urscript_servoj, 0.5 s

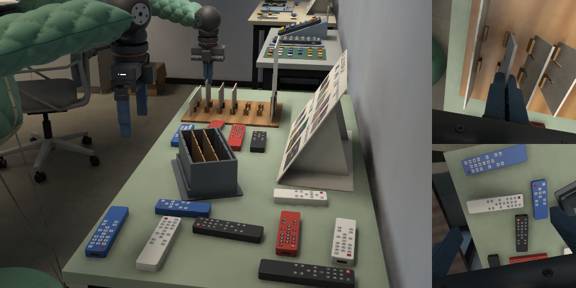R joints 110 66 -96 116 -77 97 -130, 660 -366 263, 0 0 -100, 0 100 0, 110. L joints 101 69 -102 112 -87 87 -49, 695 428 116, 0 0 -100, 100 -2 0, 2. Torso joints 571. Base. Camera 938 -1290 617, -11 91 -39, 99 12 0
servoj([1.9260, 1.1585, -1.6812, 2.0288, -1.3524, 1.6968, -2.2653]) # right
rq_move(0) # right
servoj([1.7596, 1.2095, -1.7778, 1.9566, -1.5257, 1.5131, -0.8502]) # left
rq_move(251) # left
set_torso([0.571])
set_base([0.000, 0.000, 0.0000])

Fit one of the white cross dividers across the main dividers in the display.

servoj([1.9294, 1.1573, -1.6788, 2.0266, -1.3485, 1.7016, -2.2655]) # right
servoj([1.8359, 1.0338, -1.7451, 1.9768, -1.4333, 1.5638, -0.1380]) # left
rq_move(255) # left
set_torso([0.566])
set_base([0.000, 0.000, -0.0004])
